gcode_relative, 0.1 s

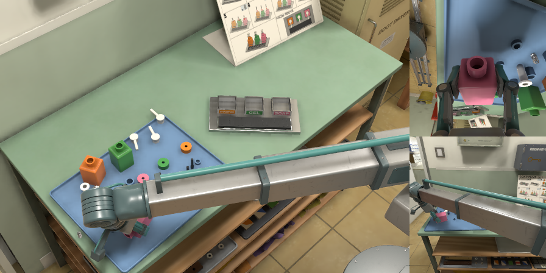R 562 685 66, 10 -37 -92, 94 35 -3, 48. Base. Camera -8 992 1184, 46 -44 -77, -68 -73 1

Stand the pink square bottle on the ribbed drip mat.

G91 G1 X1.0 Y-12.9 Z3.3 A-0.7 B0.2 C4.1 S40.6
